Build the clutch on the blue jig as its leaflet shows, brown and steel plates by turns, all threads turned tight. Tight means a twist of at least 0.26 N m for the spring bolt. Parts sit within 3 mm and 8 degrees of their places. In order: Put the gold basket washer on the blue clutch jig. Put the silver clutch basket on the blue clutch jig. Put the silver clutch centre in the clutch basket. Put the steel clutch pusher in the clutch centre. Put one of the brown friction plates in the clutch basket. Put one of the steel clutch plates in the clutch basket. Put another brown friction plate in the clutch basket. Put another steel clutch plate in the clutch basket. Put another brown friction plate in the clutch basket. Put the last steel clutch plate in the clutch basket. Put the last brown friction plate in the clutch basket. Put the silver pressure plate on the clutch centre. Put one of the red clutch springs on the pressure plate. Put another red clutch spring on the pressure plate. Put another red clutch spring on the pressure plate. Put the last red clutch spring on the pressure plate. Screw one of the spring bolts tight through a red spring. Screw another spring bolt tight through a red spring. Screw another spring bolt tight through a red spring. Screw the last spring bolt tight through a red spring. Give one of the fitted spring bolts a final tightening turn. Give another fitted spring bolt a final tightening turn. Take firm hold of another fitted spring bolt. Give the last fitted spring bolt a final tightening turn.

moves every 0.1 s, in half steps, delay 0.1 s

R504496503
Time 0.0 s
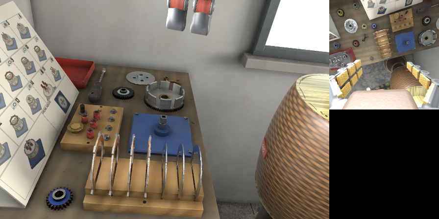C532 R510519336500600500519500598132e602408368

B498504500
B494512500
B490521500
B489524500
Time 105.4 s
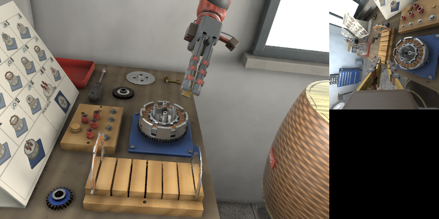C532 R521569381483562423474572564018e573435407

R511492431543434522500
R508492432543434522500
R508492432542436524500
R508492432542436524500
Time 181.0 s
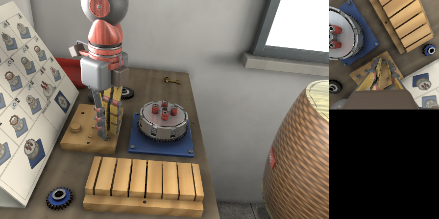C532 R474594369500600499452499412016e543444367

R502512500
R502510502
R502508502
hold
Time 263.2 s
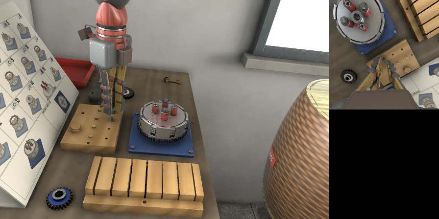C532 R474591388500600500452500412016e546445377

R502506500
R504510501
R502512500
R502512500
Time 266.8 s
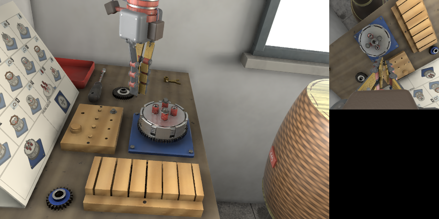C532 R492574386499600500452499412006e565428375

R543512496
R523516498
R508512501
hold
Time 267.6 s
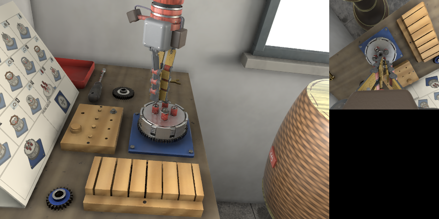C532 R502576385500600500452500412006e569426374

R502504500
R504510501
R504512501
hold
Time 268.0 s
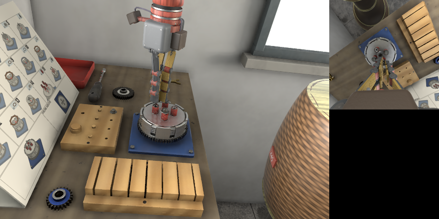C532 R502578385500600500452500412006e569427374

R502502502
hold
hold
R502498502
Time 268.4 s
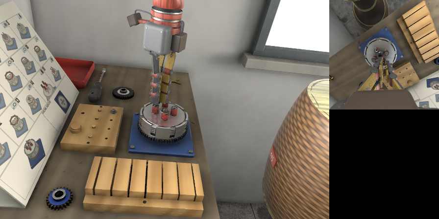C532 R502578385500600500452500412006e568427375

R502494500
hold
R504496501
hold
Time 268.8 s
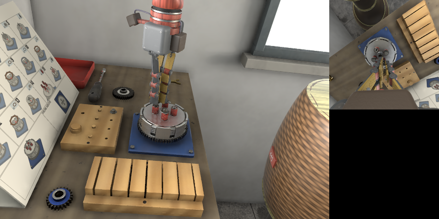C532 R502578385500600500452500412006e568427374

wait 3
R504498503
hold
hold
R502498502
R500498502
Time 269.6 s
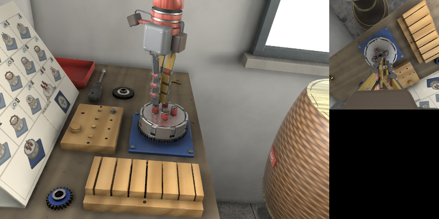C532 R502579385500600500452500412006e568427375

hold
R500496498
hold
R504496499
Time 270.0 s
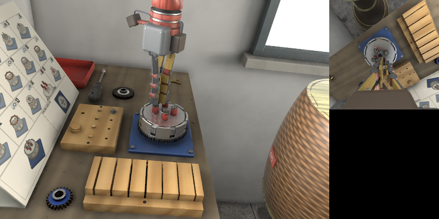C532 R502579385500600500452500412006e568427375

hold
R506498501
hold
R506498503
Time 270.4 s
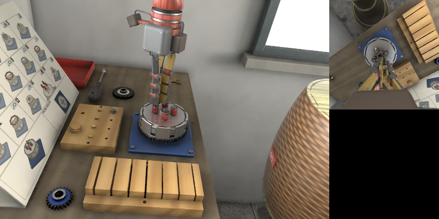C532 R502579385500600500452500412006e568427374

R503498505
hold
R501498504
R500496502
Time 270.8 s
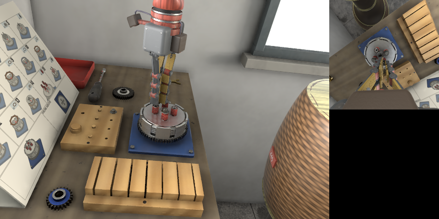C532 R502579385500600500452500412006e568427375

R500496500
hold
R504498501
R504498501
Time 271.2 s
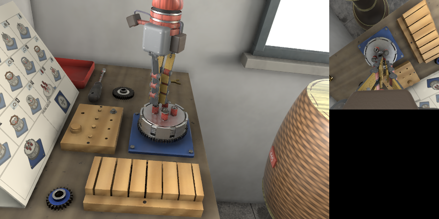C532 R502579385500600500452500412006e568427375

hold
hold
R504500501
R504504501500508500500
R504504501500546500500
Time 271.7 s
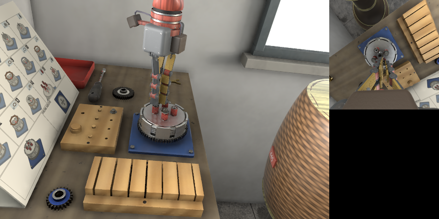C532 R502580385500600500451500413006e568428375

R504500503500588500500
R504500503500612500500
R504500503500618500500
R504500503500618500500
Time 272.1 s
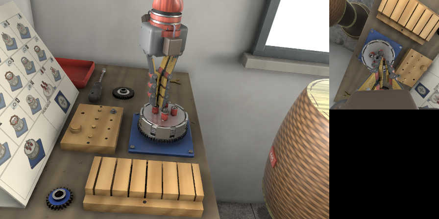C532 R502580385500600500410500456006e567428375

R504500503500618500500
R506500503500618500500
R506500503500618500500
R506500503500618500500
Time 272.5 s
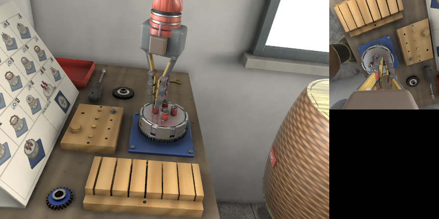C532 R502580385500600500407500536006e567428375

R506500503500618500500
R506500501500618500500
R506500501500618500500
R506500501500618500500
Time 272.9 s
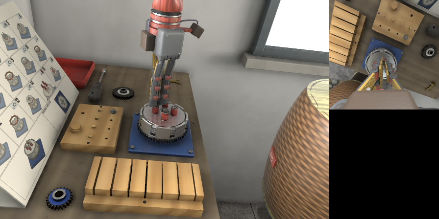C532 R502580386500600500474500597006e567428375

R506500501500618500500
R506500501500618500500
R506500501500618500500
R506500501500618500500
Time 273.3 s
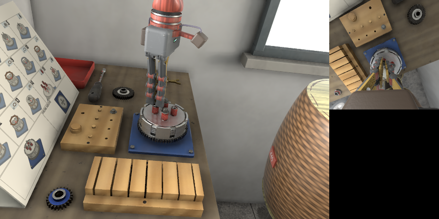C532 R502580386500600500545500589006e567428375

R506500501500618500500
R506500499500618500500
R506500499500618500500
R506500499500618500500
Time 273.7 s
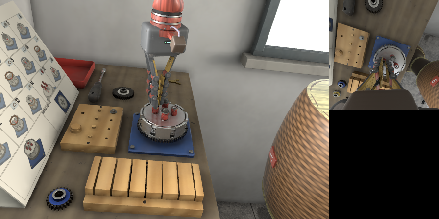C532 R503580385500600500599500517006e568428375

R504500499500618500500
R504500499500618500500
R504500499500618500500
R504500501500618500500
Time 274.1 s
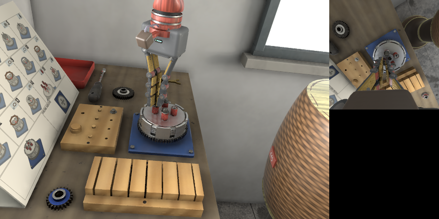C532 R503580385500600500585500447006e568428375

R504500501500610500500
R504500501500572500500
R504500501500530500500
hold
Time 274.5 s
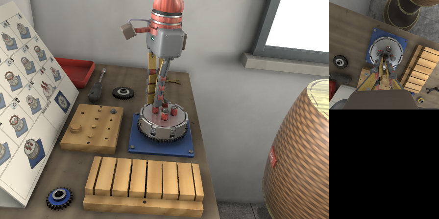C532 R502580385500600500537500407006e568428375

hold
R504500501500500500510
R504500501500500500508
hold
hold
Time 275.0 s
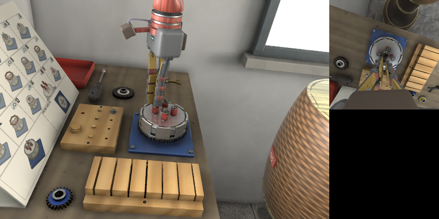C532 R502580385500600500536500407007e568428375

R504500501
hold
hold
hold
hold
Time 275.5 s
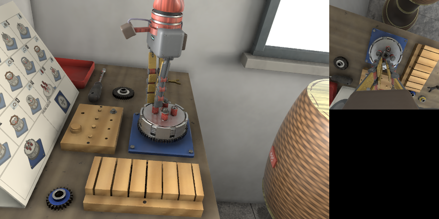C532 R503580385500600500536500407014e568428374

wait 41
R504500503500490500500
R504494503500450500500
R504488503500406500500
R502484502500380500500
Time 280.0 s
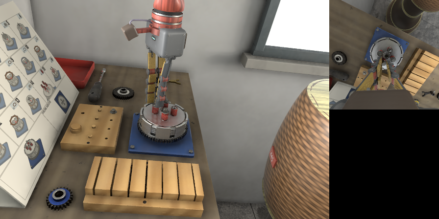C532 R503579385500600500564500423014e568427374

R504486503500376500500
R504490503500376500500
R502494502500376498500
R502496502500376498500
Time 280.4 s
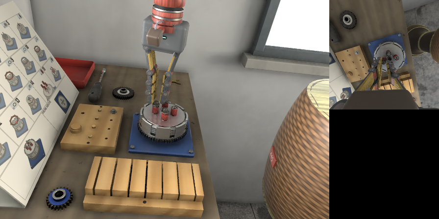C532 R503577385500600500599500489014e569427374

R502498502500378500500
R502498502500378500500
R502496502500376500500
R502496502500376500500
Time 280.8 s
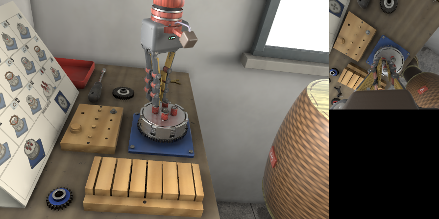C532 R503578385500600501573499569014e569427374

R502496502500376500500
R502498502500376500500
R502498502500376500500
R502498502500378500500
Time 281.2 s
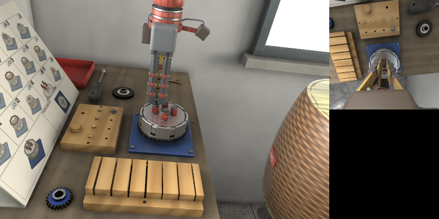C532 R502578386500600501483499598014e569427374

R502496500500378500500
R502496500500376500500
R502496500500376500500
R502498500500376500500
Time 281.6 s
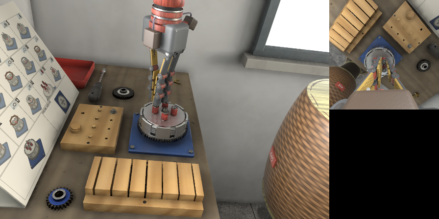C532 R502577385500600500419499559014e569427374

R502500500500376500500
R502504500500376500500
R502504500500378500500
R502506500500378500500
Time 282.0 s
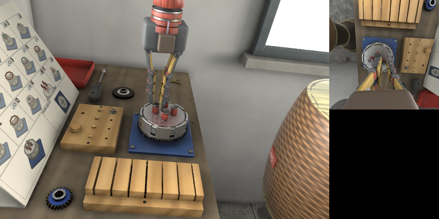C532 R502578385500600500403500476014e569427374

R502504500500384500486
R504502501500424500500
hold
hold
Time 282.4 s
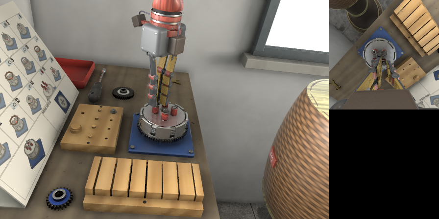C532 R502580385500600500438500422013e568428375

hold
hold
hold
hold
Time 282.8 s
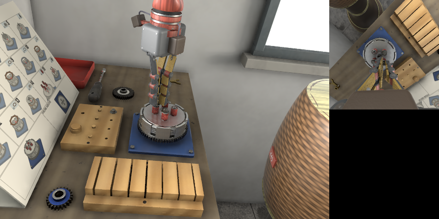C532 R502580385500600500437500422007e568428375

R504496501500506500500
R502498502500546500500
R502498502500592500500
R502498502500618500500
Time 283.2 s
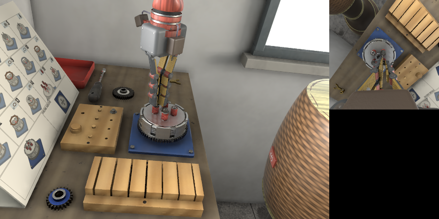C532 R502580385500600500416500445006e568428375

R504498503500624502500
R504498503500624502500
R504498503500624500500
R504498503500624500500
